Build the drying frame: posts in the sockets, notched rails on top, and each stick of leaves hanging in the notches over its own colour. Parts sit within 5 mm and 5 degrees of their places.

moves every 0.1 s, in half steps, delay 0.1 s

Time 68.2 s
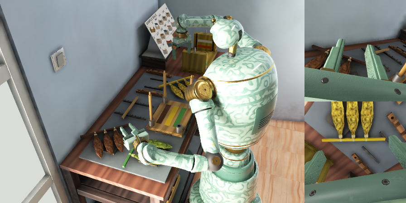C537 R535721653501600499422500438110e603679672 L458738510446502584584500554036e558753467

B500501569
B500501571
B500500572
B500500568
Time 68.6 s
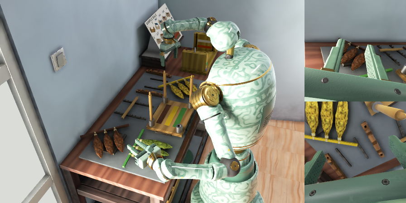C537 R514721635501600499437500423110e576679668 L468738480430502571571500570036e576753459

B500500562
B500500553
B500500543
B500500529
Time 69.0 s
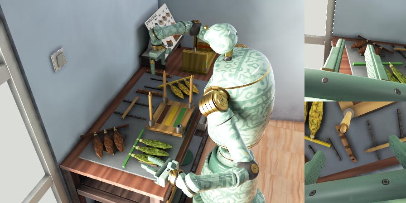C537 R498721616502600500453501412110e553679660 L484738455417502556556500583036e593753455

B500500516
hold
hold
hold
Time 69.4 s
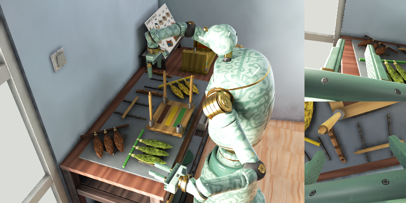C537 R495721610502600500458501409110e547679657 L489738448414502551551500586036e599753454

hold
hold
R488518513498508500460
R475536526494516499460
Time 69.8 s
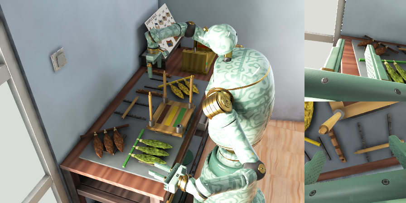C537 R494722610501600500457500410110e547679657 L489738448414502551551500586036e598753454

R471540529489524498460
R475534526485530499466
R478532523486534501500
R478532523486534501500
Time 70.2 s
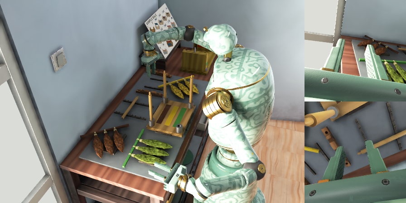C537 R488730616502600490440493420036e547686660 L489738448414502551551500586036e598753454

R478532523486534501500
R478534523486534501500
R481534525485534499500
R483534524485536499500
